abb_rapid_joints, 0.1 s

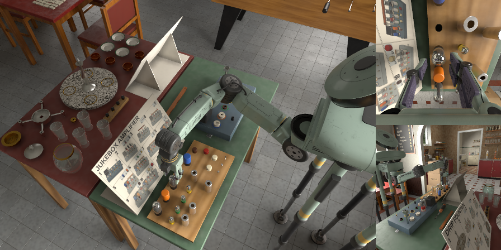R joints 13 108 -84 95 108 -94 -7, 642 311 107, 1 0 -100, -100 0 -1, 46. Torso joints 619. Base. Camera 303 780 1189, 29 -53 -79, -89 -46 -2
MoveAbsJ [12.7,108.1,-84.3,94.6,108.0,-94.0,-6.5], vmax, fine, tool0;
g_MoveTo 46.1;
Set_torso [619.2];
Set_base [0.0,0.0,0.0];

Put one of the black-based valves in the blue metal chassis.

MoveAbsJ [12.9,106.0,-85.8,96.2,105.9,-92.4,-5.7], vmax, fine, tool0;
Set_base [0.1,0.0,0.0];
